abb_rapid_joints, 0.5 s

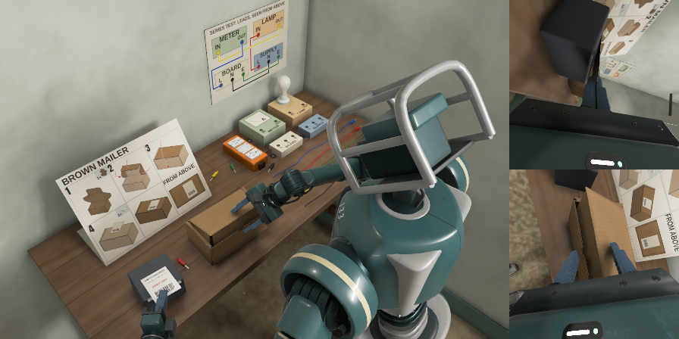R joints 47 26 -66 118 -150 70 -14, 449 32 123, 52 49 -70, 83 -11 54, 58. L joints -16 65 -9 93 -12 43 -22, 442 340 91, 67 -74 -12, 14 -3 99, 0. Torso joints 402. Base. Camera -137 601 1072, 50 -54 -68, -74 -67 -2
T_ROB_R: MoveAbsJ [47.0,26.0,-66.1,118.0,-149.7,70.2,-14.0], vmax, fine, tool0;
T_ROB_R: g_MoveTo 58.0;
T_ROB_L: MoveAbsJ [-16.3,64.8,-9.0,92.7,-11.8,42.8,-22.4], vmax, fine, tool0;
T_ROB_L: g_MoveTo 0.3;
Set_torso [401.9];
Set_base [0.0,0.0,0.0];

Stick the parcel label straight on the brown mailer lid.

T_ROB_R: MoveAbsJ [42.8,29.7,-63.9,115.0,-137.8,59.5,-18.9], vmax, fine, tool0;
T_ROB_R: g_MoveTo 57.6;
T_ROB_L: MoveAbsJ [-12.2,70.6,-12.0,102.7,-12.2,34.6,-15.7], vmax, fine, tool0;
T_ROB_L: g_MoveTo 0.0;
Set_base [-0.1,0.0,0.0];
